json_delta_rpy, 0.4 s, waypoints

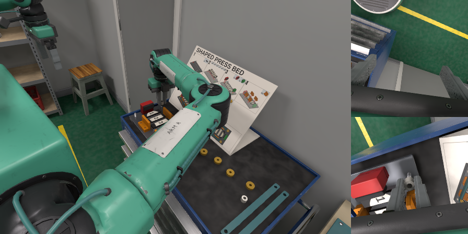R 623 151 58, 0 -1 -100, 95 -32 0, 17. L 297 380 275, 0 0 -100, 0 100 0, 110. Base. Camera 108 -388 593, 58 50 -64, 69 -73 5

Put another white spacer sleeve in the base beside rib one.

{"right": {"position": {"x": -0.1, "y": 0.2, "z": -9.4}, "rotation": {"roll": -0.1, "pitch": 0.2, "yaw": -13.2}, "grip": 0.08}, "left": {"position": {"x": 0.0, "y": 0.6, "z": -0.2}, "rotation": {"roll": 0.1, "pitch": 0.0, "yaw": 0.0}}, "base": {"forward": -0.1, "left": -0.2, "turn_left": 0.0}}
